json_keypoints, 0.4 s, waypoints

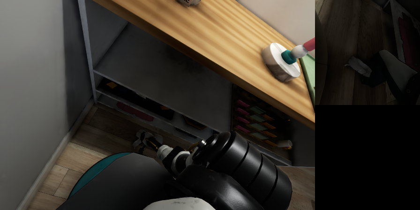R 217 -324 22, -26 -1 -97, 97 4 -26, 28, tips 15 17 124, 15 76 126, 6 44 75, -10 40 67, -21 39 60. Base. Head -46 46. Camera 276 -60 1017, 7 -50 -87, -62 -70 35
{"arm": {"points": [247.7, -322.5, 138.5, 193.9, -324.4, 28.6, 240.3, -322.7, 16.3], "thumb": [15.1, 16.7, 124.3], "index": [14.9, 75.6, 125.8], "middle": [6.3, 43.7, 74.7], "ring": [-9.8, 40.4, 66.6], "little": [-21.4, 38.7, 59.9]}, "base": [0.0, 0.0, 0.000], "head": [-0.798, 0.801]}

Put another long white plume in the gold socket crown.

{"arm": {"points": [247.7, -322.5, 137.3, 198.6, -324.2, 26.2, 234.7, -322.9, 16.6], "thumb": [15.2, 24.0, 124.3], "index": [15.0, 66.1, 125.8], "middle": [6.3, 43.7, 74.9], "little": [-21.1, 38.8, 60.0]}, "base": [-0.2, -0.2, 0.000]}
